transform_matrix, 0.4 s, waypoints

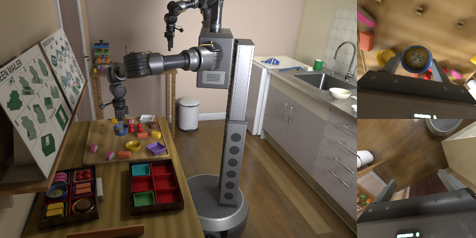R 365 -484 347, 0 0 -100, 0 100 0, 110. L 512 338 89, 0 0 -100, 33 -94 0, 75. Base. Camera 79 1567 753, 9 -90 -43, -99 -11 2
right matrix: -1.000 0.000 -0.001 0.365 0.000 1.000 0.002 -0.484 0.001 0.002 -1.000 0.347; gripper: 0.110
left matrix: 0.942 0.334 0.003 0.512 0.334 -0.942 0.005 0.338 0.005 -0.004 -1.000 0.089; gripper: 0.075
base: 0.000 0.000 0.000

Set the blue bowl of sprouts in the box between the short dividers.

right matrix: -1.000 0.000 0.000 0.365 0.000 1.000 0.000 -0.483 0.000 0.000 -1.000 0.348
left matrix: 0.808 0.589 0.001 0.436 0.589 -0.808 0.001 0.474 0.001 0.000 -1.000 0.106; gripper: 0.071
